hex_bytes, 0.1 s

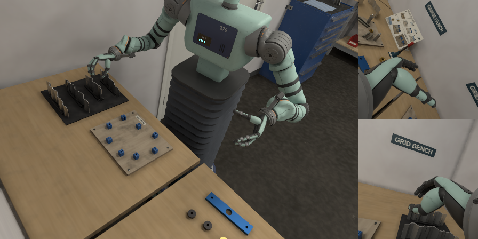R -241 661 924, -14 71 -69, -81 -48 -33, 27, tips 13 21 104, 18 59 105, 3 61 105. L 272 531 572, -99 -8 -7, -3 -39 92, 81, tips 13 10 103, 18 -89 104, 3 -89 105. Base. Camera 854, 11 68 73, 99 -17 0

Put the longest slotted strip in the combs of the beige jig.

7C181081284673B7A897F800800800800800800800800800800800800800800800000800800800800800800800800800800800800
